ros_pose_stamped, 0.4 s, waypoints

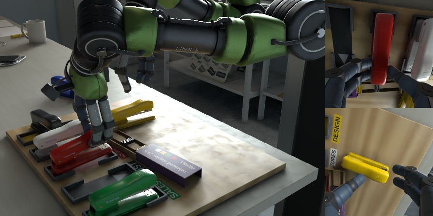R 421 -199 856, -1 0 -100, -92 -40 1, 47, tips 0 -33 145, 12 31 147, -12 31 146. L 597 -77 822, -5 -5 -100, 2 -100 5, 20, tips 0 19 144, 12 -18 146, -12 -18 146. Camera 873 525 1160, -54 -74 -40, -80 59 -1
right_pose: {position: {x: 0.4207, y: -0.1993, z: 0.8563}, orientation: {x: 0.836, y: -0.548, z: -0.004, w: 0.002}}
right_gripper: {position: 0.0468}
right_thumb: {thumb_x: 0.0000, thumb_y: -0.0327, thumb_z: 0.1455}
right_index: {index_x: 0.0115, index_y: 0.0313, index_z: 0.1468}
right_middle: {middle_x: -0.0115, middle_y: 0.0312, middle_z: 0.1465}
left_pose: {position: {x: 0.5970, y: -0.0771, z: 0.8216}, orientation: {x: 0.999, y: 0.007, z: -0.023, w: 0.026}}
left_gripper: {position: 0.0198}
left_thumb: {thumb_x: 0.0000, thumb_y: 0.0192, thumb_z: 0.1443}
left_index: {index_x: 0.0115, index_y: -0.0178, index_z: 0.1464}
left_middle: {middle_x: -0.0115, middle_y: -0.0177, middle_z: 0.1464}

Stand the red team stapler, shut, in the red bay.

right_pose: {position: {x: 0.4206, y: -0.1994, z: 0.8563}, orientation: {x: 0.836, y: -0.548, z: -0.004, w: 0.002}}
right_thumb: {thumb_x: 0.0000, thumb_y: -0.0327, thumb_z: 0.1454}
right_index: {index_x: 0.0115, index_y: 0.0314, index_z: 0.1468}
right_middle: {middle_x: -0.0115, middle_y: 0.0313, middle_z: 0.1464}
left_pose: {position: {x: 0.5998, y: -0.0772, z: 0.8171}, orientation: {x: 1.000, y: 0.007, z: 0.012, w: 0.026}}
left_gripper: {position: 0.0051}
left_thumb: {thumb_x: 0.0000, thumb_y: -0.0008, thumb_z: 0.1354}
left_index: {index_x: 0.0115, index_y: -0.0015, index_z: 0.1399}
left_middle: {middle_x: -0.0115, middle_y: -0.0005, middle_z: 0.1400}
